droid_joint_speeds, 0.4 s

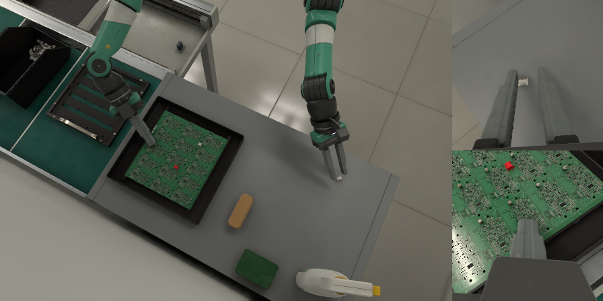R joints 7 33 35 -129 57 103, 485 -97 928, 37 61 -70, 75 -64 -17, 0. L joints 17 1 89 151 53 43, 371 413 947, 46 55 -70, 77 -64 0, 22. Torso joints 458. Base. Camera 695 273 1842, -28 -17 -95, -41 91 -4

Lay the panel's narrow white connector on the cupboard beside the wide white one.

[0.00, 0.00, 0.00, 0.00, 0.00, 0.00, 1.00, -0.53, -0.17, 0.34, 0.03, 0.16, -0.06, 0.72, 0.000, 0.000, 0.000, 0.000]
